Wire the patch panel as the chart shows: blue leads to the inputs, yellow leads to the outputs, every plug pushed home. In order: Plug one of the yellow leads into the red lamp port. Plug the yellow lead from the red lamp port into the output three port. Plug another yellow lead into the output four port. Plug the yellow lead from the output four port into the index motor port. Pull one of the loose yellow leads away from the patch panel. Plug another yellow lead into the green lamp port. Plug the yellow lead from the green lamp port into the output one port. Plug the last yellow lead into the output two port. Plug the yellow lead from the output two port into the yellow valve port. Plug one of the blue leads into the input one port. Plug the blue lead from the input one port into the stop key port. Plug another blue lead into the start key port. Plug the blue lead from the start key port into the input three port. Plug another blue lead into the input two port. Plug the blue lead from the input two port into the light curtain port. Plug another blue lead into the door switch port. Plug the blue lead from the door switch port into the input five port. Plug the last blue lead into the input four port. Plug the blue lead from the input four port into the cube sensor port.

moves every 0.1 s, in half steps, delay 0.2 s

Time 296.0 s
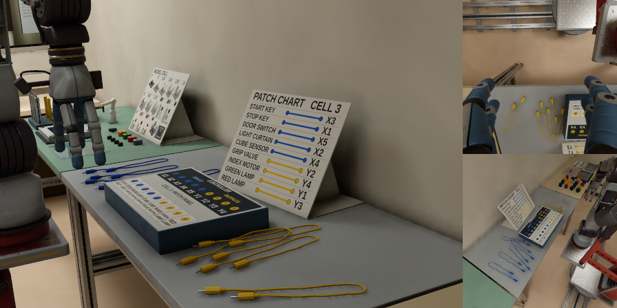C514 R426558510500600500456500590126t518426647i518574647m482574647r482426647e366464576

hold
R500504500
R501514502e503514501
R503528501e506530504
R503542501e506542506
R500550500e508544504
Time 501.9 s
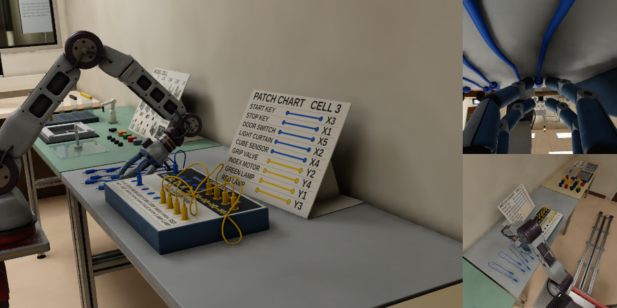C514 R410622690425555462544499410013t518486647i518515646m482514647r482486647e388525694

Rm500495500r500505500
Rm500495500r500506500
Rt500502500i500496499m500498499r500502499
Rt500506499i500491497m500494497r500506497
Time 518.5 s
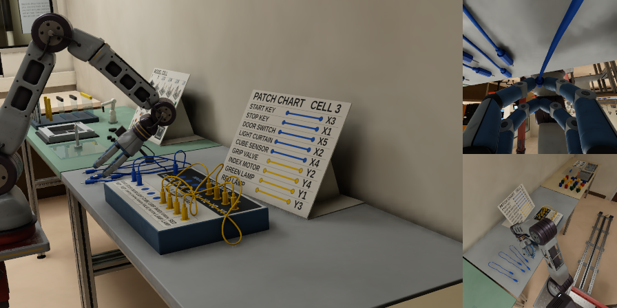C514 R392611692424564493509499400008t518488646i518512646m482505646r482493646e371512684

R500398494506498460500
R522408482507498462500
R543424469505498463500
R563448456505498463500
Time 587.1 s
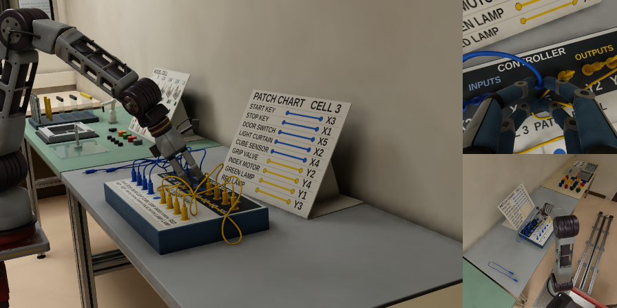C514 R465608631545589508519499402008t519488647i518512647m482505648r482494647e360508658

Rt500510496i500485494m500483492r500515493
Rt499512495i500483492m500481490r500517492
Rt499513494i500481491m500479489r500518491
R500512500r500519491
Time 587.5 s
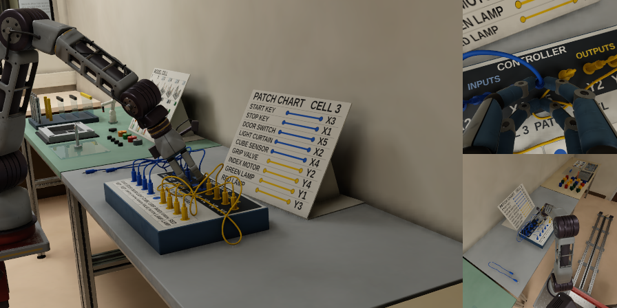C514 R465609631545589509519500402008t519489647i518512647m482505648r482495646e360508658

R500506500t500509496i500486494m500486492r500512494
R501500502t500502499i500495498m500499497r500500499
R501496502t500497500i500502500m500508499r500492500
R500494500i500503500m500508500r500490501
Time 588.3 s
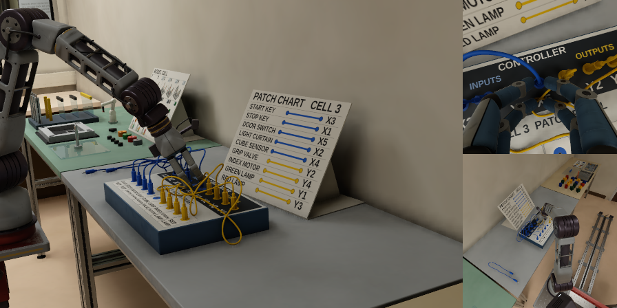C514 R465607631544589509519500402013t519485647i518514646m482513647r482485646e360508659

Rt500501500r500502500
R500500500
Rt500502500i500499500m500497500r500501500
Rt500505500i500495500m500494500r500504500
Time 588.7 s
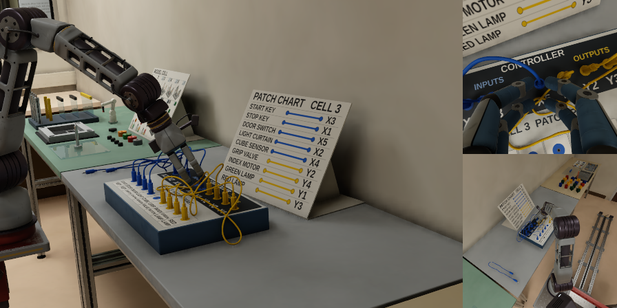C514 R465605631544589509519500402014t519486647i518515646m482514647r482485646e359507659

R499500498t500505500r500505500
Rt500505500i500495500m500494500r500505500
Rt500505500i500495500m500494500r500505500
Rt500500499i500499500m500494500r500505500
R500502500i500500499m500494499r500505500
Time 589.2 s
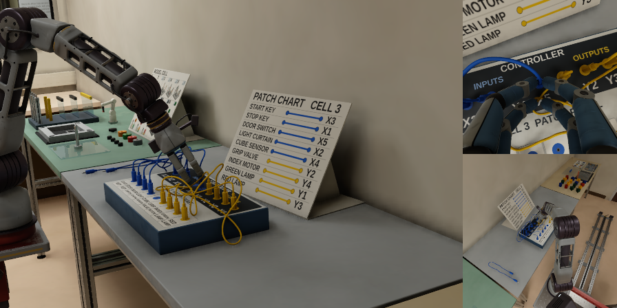C514 R465605631544589509519500402005t519490647i518511647m482508647r482489647e359507659

R500504500t500500499r500506500
R500506500m500495499r500507500
R500510500r500508499
R500512500t500505498i500493497m500490495r500509495
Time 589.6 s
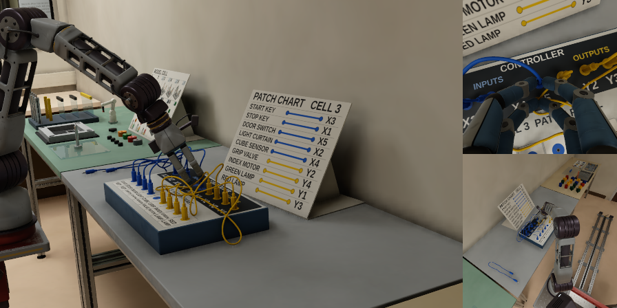C514 R465605631544589509519500402006t519490647i518511647m482505648r482492648e359508659

R501516502t500507497i500490496m500486493r500512493
R501518502i500490497
R501522502
R500524500
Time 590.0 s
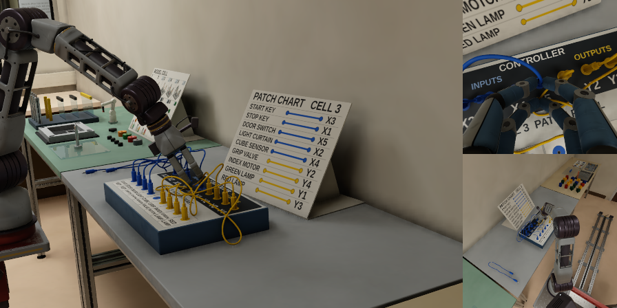C514 R465607631545589509519500402004t519491646i518511646m482505648r482493648e360508658

R500520500
hold
hold
R500512500t499505499i500492498m500490495r500510496
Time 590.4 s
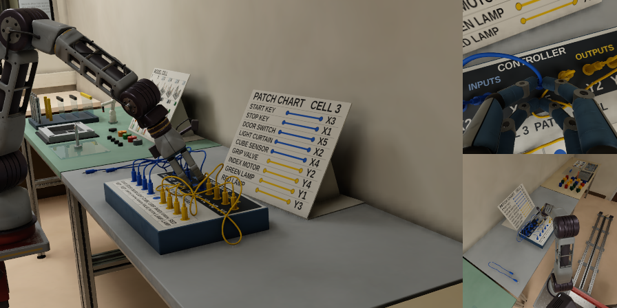C514 R465608631546589509519500402004t519491646i518510646m482505648r482493647e360508658

R500508500t499500500i500498499m500499497r500502498
R500506500t499495500i500504500m500509498r500493499
R500504500t499493500i500507500m500512499r500490499
R500502500t500493501i500507501m500510500
R500496500i500506501
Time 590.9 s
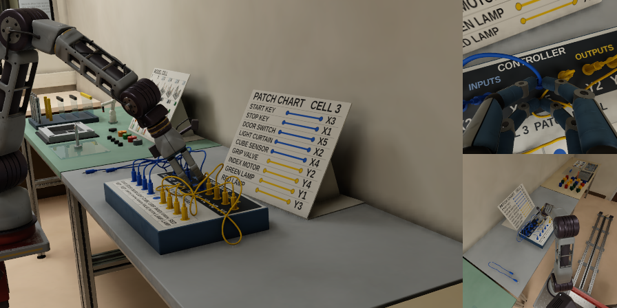C514 R465608631545589509519500402009t519487646i518512646m482509646r482491646e360508658

R498486501t500499500i500505501r500495501
R496472499r500498500
R495452497499500503500t500501500
R491434499497500505500i500501500
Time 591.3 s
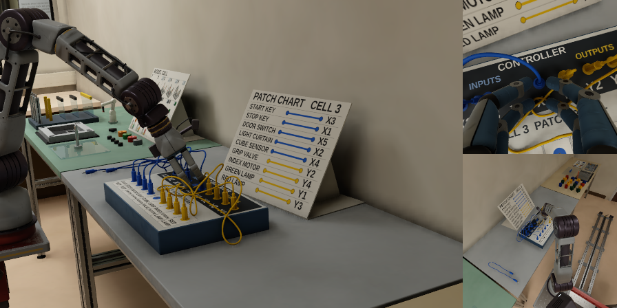C514 R465607631544589509519500402019t519482647i518517646m482517647r482484646e360508658

R479418513496498514500i500499500
R464412533492496521500i500498500
R452428558490494528500
R443452577488494529500
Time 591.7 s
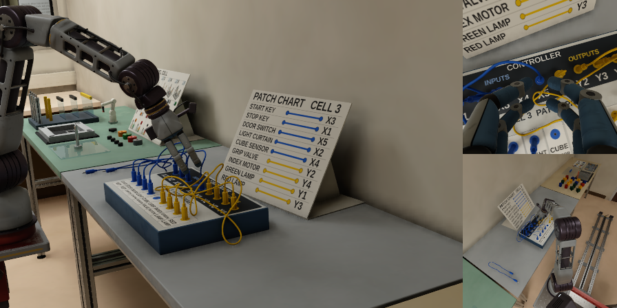C514 R462595632540591508520499402020t519483647i518519647m482517647r482483646e355506661

R439476591489494531500
R439490596489494531500
R439498598489494531500
R440500600489494531500
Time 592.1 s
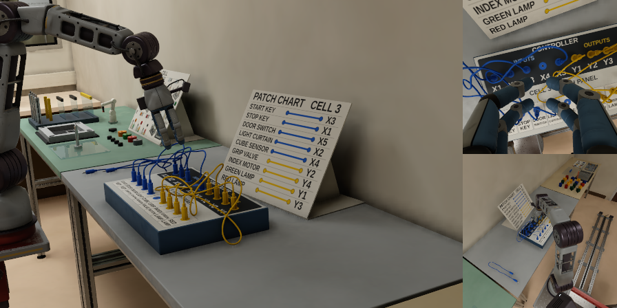C514 R451584646522598501524496403018t519483647i518517647m482517647r482483646e347503668

R440502600489496531500
R440502600491496530500
R440500600491494530500
R441502602491494530500
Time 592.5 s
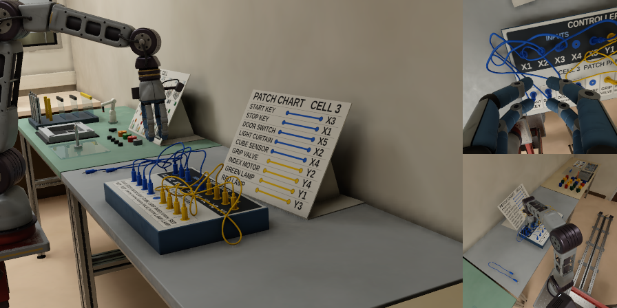C514 R437583666501600493529493405018t519483647i518517647m482517647r482483646e344502674

R441502602489494531500
R441502602489494531500
R441504602492494532500
R441504602492496532500
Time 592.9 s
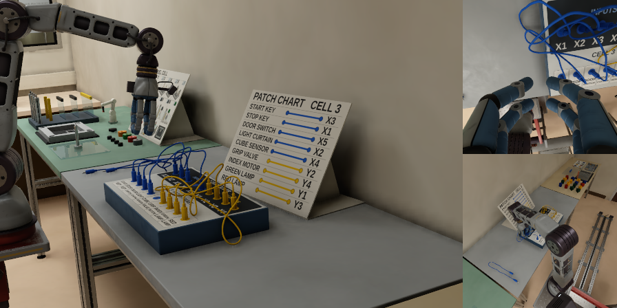C514 R424583686481597485534492406018t519483647i518517647m482517647r482483646e345502679

R441504602491496530500
R441504603489496531500
R439506604490496533500
R441506603492496532500
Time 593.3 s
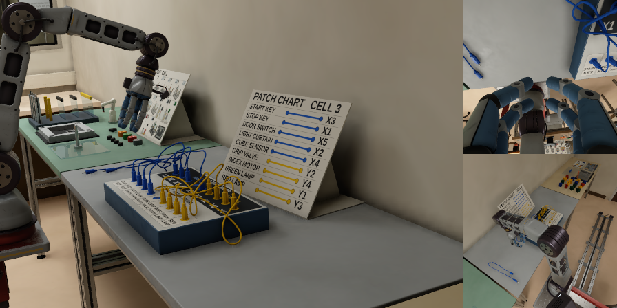C514 R411583706462590476539492408018t519483647i518517647m482517647r482483646e350504687

R441508602491494530500
R443514601491494530500
R448538591490496533500
R458566577490496533500
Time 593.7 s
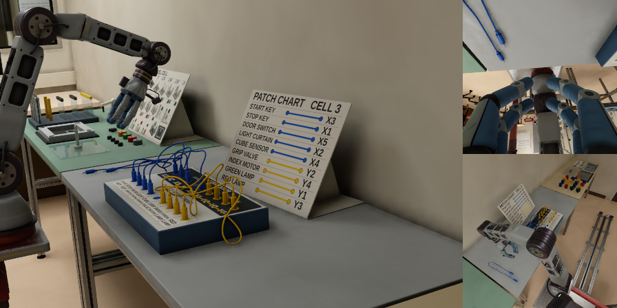C514 R399584727446578468545494411018t519483647i518517647m482517647r482483646e357508698

R471594554491496530500
R485606532492496526500
R494592515495498516500
R497568505498500507500
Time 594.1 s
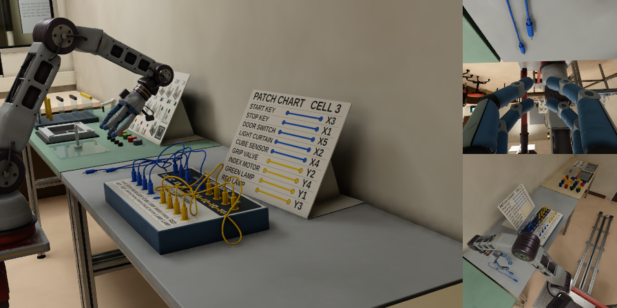C514 R389598743431560459550497413018t519483647i518517647m482517647r482483646e369520716

R500534500
R502514499
hold
hold
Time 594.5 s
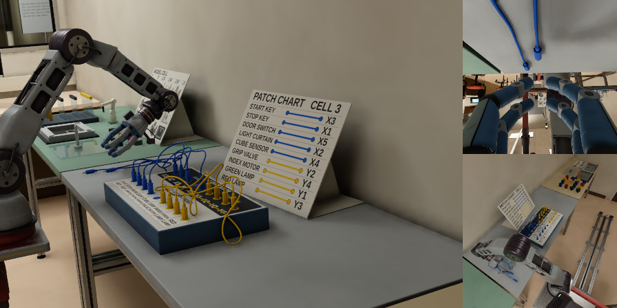C514 R388610744428555457550498413018t519483647i518517647m482517647r482483646e373524719

R497512499
R495524497
R495536497500498500500
R497542499
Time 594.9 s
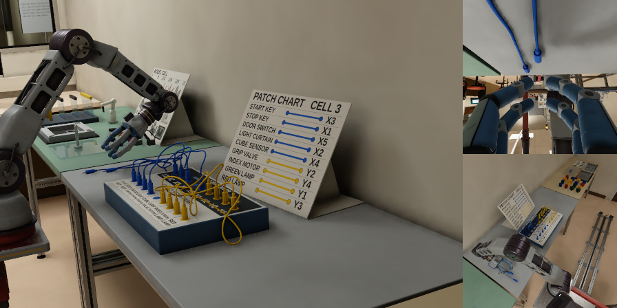C514 R388611744428555458550499413018t519483647i518517647m482517647r482483646e374524719

R498542501500498500500
R500534500
R499524498
R499516498
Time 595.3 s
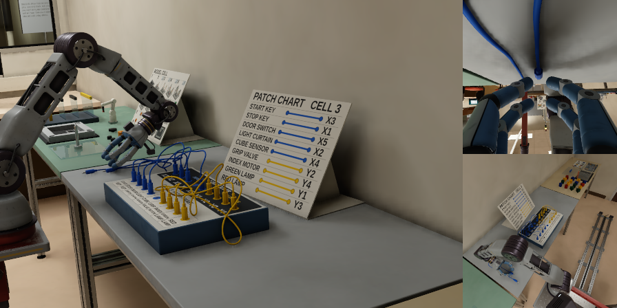C514 R388619743429555457551498414018t519483647i518517647m482517647r482483646e376527721

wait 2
R500502500
hold
Rt500502500i500498500m500498500r500501500
Rt500505500i500495500m500495500r500504500
hold
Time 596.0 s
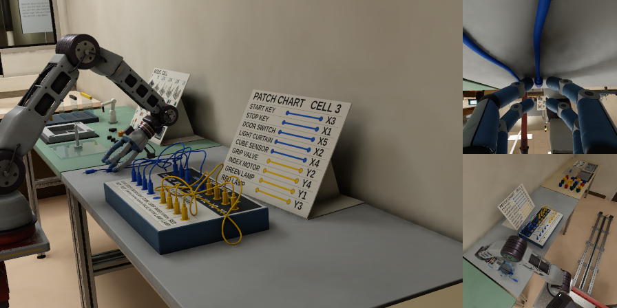C514 R388622743429555457551499414018t518484647i518517647m482517647r482483646e377528722

Rt500505500i500494500m500495500r500504500
Rt500505500i500494500m500495500r500504500
Rt500501500i500498499m500495500r500504500
Rm500495500r500505500
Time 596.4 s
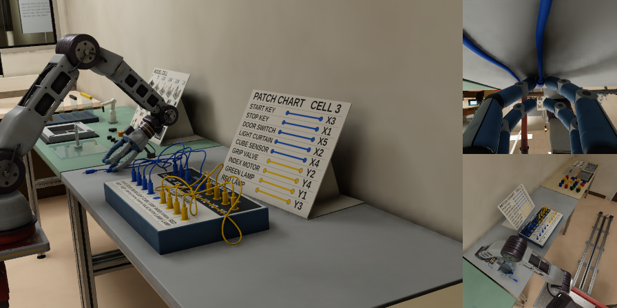C514 R388622743429555457551498414011t518488647i518515647m482512647r482487646e377528722

Rm500495500r500505500
Rr500505500
Rt501502499m500499499r500501499
Rt501505498i500493497m500494497r500505497
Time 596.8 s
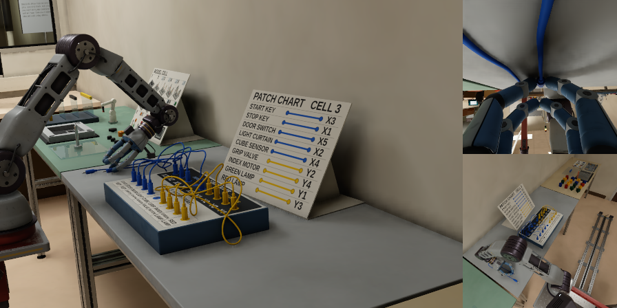C514 R388622743429555457551498414011t518489647i518515647m482506647r482492647e377528722

Rt500508496i500488495m500489494r500510495
Rt500508497i500488496
hold
hold
R500488500
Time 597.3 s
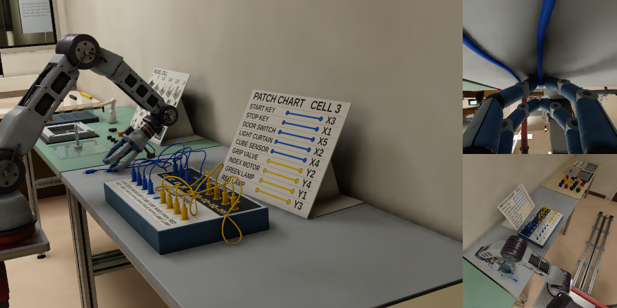C514 R388622743429555457551499414008t518490646i518514646m482505646r482493646e377528722

R500470500502500499500
R497444499506500492500i500491497m500492497r500508497
R497424499510500484500t500504498i500494498m500495498r500504498
R495402497514500479500t500503499i500495499m500496499r500503499
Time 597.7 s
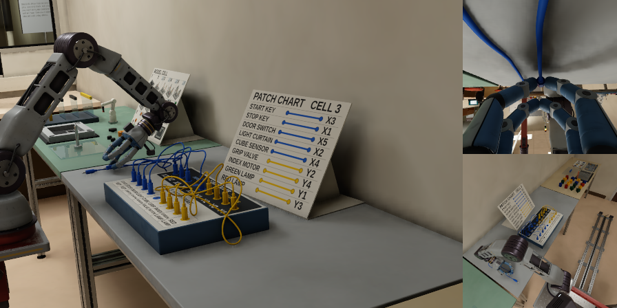C514 R388618743429556457551499414008t518490647i518514646m482505646r482493646e376527721

R494390496515500474500i500495498
R499382490516500472500
R508388480517500474500
R527408455517500474500
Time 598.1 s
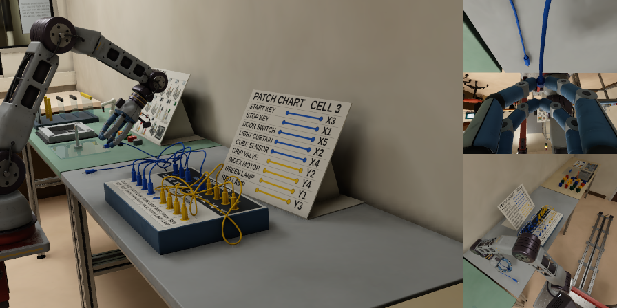C514 R387598743440571464551499414009t518489647i518514647m482505646r482492646e363514711

R545432431515498474500
R558460414514498472500
R563480410516500472500
R566494405517500474500t500505498i500493498m500494497r500506498
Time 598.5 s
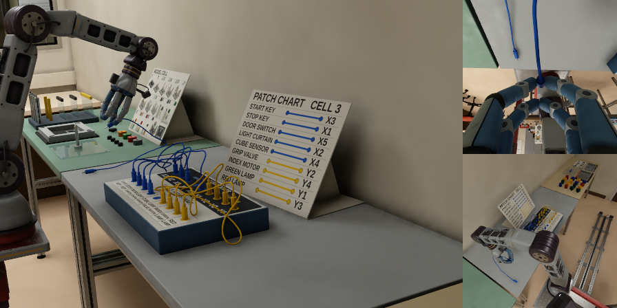C514 R394581732455585473551500414009t518489647i518514647m482505646r482492646e350505697

R568500404516498472500t500506497i500492497r500507497
R568502404514498472500t500507497i500491497m500492496r500508497
R566500407514498472500t500507497i500490496m500491496r500509496
R568504406516500472500t500508497i500489496r500510496
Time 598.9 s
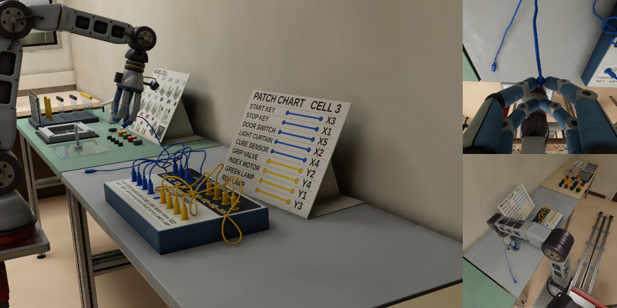C514 R408580713473595484551500414009t518490646i518514647m482505646r482493646e342502686

R568504404516500472500
R568504404516500472500m500490495
R568504406513498470500
R568502406515498470500
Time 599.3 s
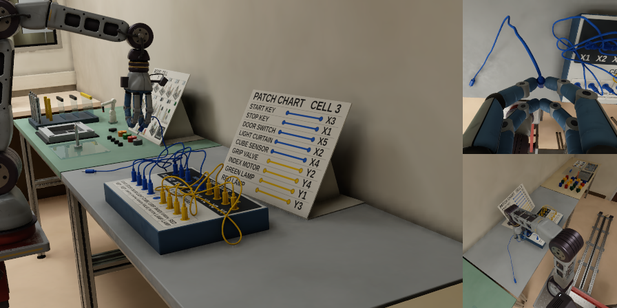C514 R423580694491600495551500414008t518490647i518514646m482505646r482493646e338500679

R568504406516500472500
R570506405516500472500
R570506405514500472500
R570504405516500472500
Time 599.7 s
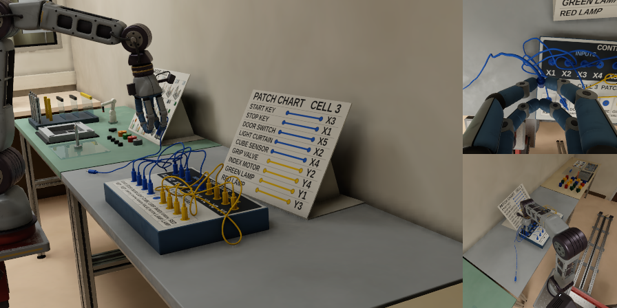C514 R437581675511599507551500414008t518490647i518514646m482505646r482493646e337500675

R571508407516500472500
R569516408516500472500
R564528414514500472500
R551558431514500472500
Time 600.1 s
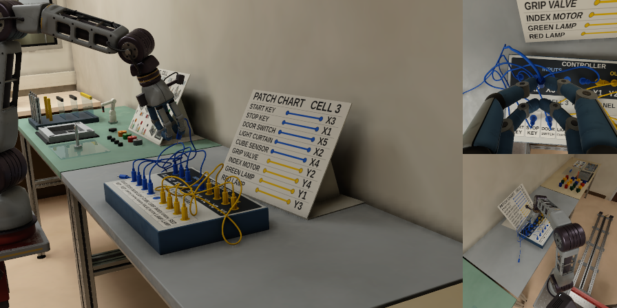C514 R453582656530594518551500414008t518490647i518514646m482505646r482493646e344502670

R538584450515500474500
R520588472509500482500
R509572489
R500548500
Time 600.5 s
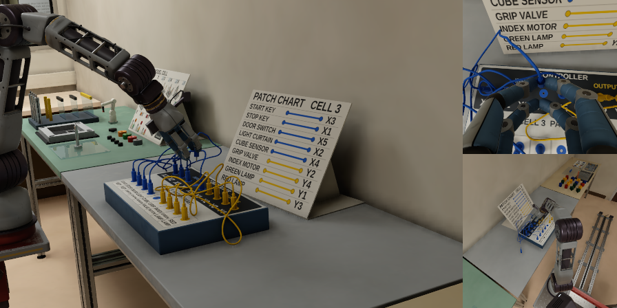C514 R463594643546584528552500414008t518490647i518514646m482505646r482493646e353505661

R500532500t500505497i500492497m500494497r500506497
R498514501t500503498i500495498m500496498r500503498
hold
hold
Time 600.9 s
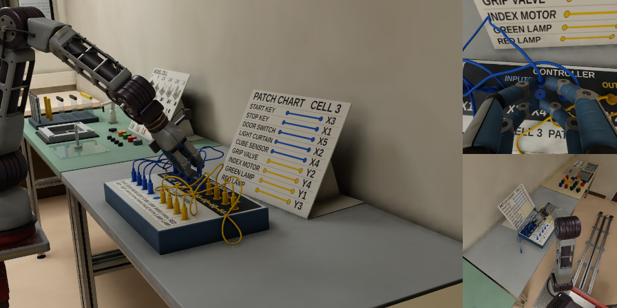C514 R464603642548583528552499414009t518490646i518514646m482505646r482493646e357507659

hold
R492504496502500499500
R487508494504500499500
R482510491504500501500
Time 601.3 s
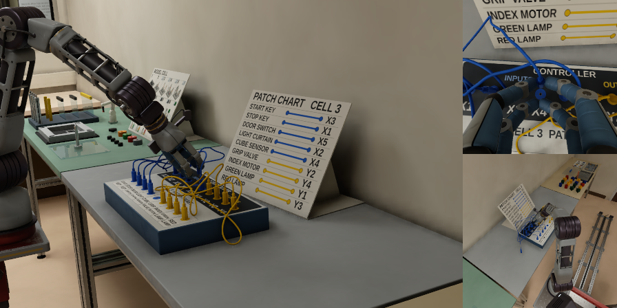C514 R464604643548583528552499414009t518489646i518514646m482505646r482492646e358507659

R485508494504500501500
R490508495
R497512497
R500514500
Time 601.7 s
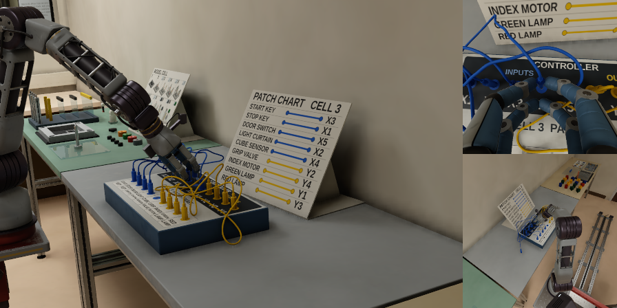C514 R461605641548582531552502414009t518489646i518514646m482505646r482492646e357507658

R501514502
R500512500
R500510500
R500510500
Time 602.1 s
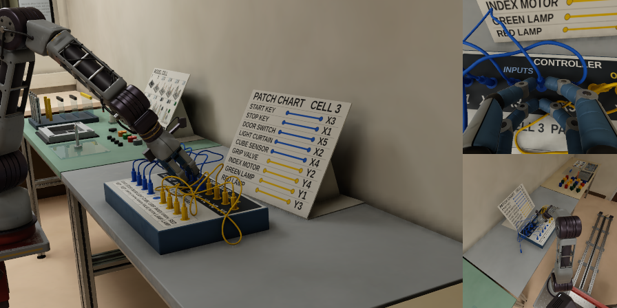C514 R460608641548582531552502414009t518489646i518514646m482505646r482492646e358507657

Rt500505499m500495498r500505498
R500506500i501493498m500494498r500506498
Rt500506498i501492497m500493497r500508497
Rt500507497i501491497m500492497
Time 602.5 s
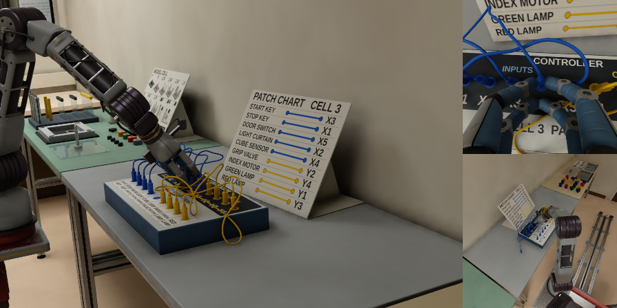C514 R460609641548582531552502414009t518490646i518514646m482505646r482492646e358507657

Ri501489497m500491496r500509496
Rt500506498i500492497m500493497r500507497
R500502500497500505500t500502499i500497499m500498499r500503499
R502498499494500508500t500499500i500501500m500501500r500499500
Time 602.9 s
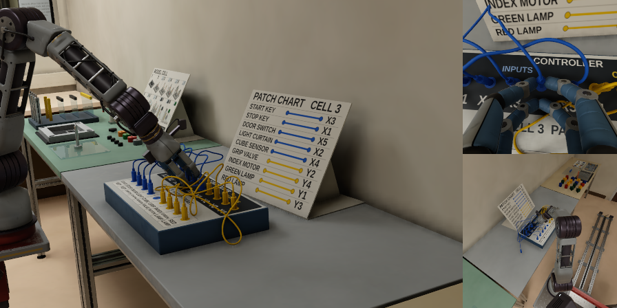C514 R460609641548582531552502414008t518490646i518514646m482504646r482493646e358507657

R504494499493502511500
R502490499493502511500t500499500i500501500m500501500r500499500
R502482499492500509500t500499500i500501500r500499500
R502478499492500509500t500497500i500503500m500503500r500497500
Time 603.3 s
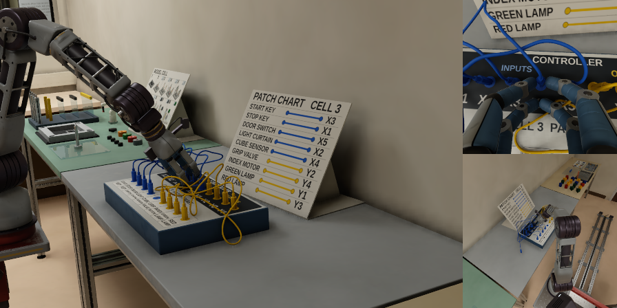C514 R461608641544586527551502414011t518489647i518516647m482506646r482491646e359507657

R502484499
R502494499i500501500m500504500r500497500
R500498500498500501500m500506500r500497500
Ri500498500
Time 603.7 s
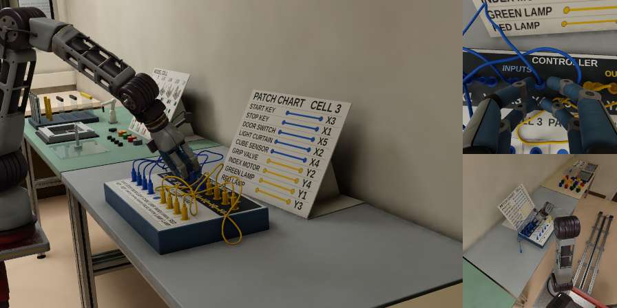C514 R461605640539589524551500414017t518486647i518518647m482508646r482489646e358507659

R500500500
Rt500502500m500499501r500501501
R502500499t500505500i500496500m500496501r500504501
R503498501t500505500i500495500
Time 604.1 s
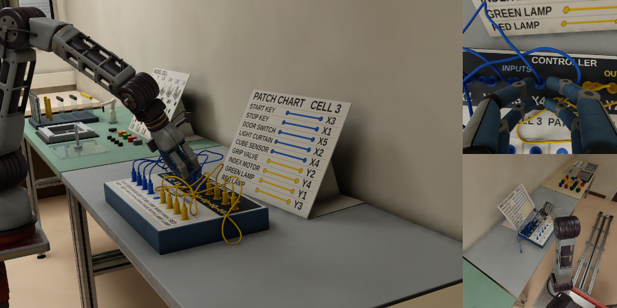C514 R461605640539589523551500414015t518486647i518517647m482514646r482486646e358507659

R503498501t500505500i500495500m500494500r500506500
R503500501t500505500i500495500m500494500r500506500
Rt500503500i500495500m500495500r500506500
R500502500t500503498i500496498m500496498r500504498
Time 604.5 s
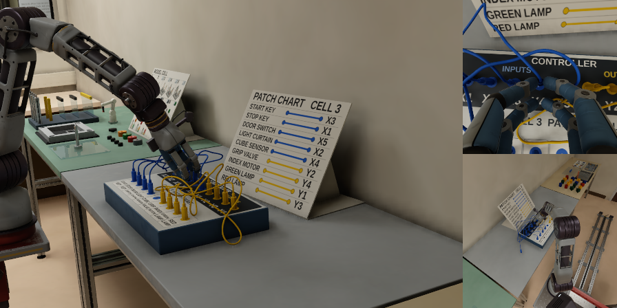C514 R461605640539589523551500414005t518491647i518512647m482508647r482491647e358507659

R499504498t500507496i500490495m500490494r500510494
R499506498t500512494i500484492m500484491r500516491
R497510499t500513494i500482492m500482491r500518491
R497516499i500482492
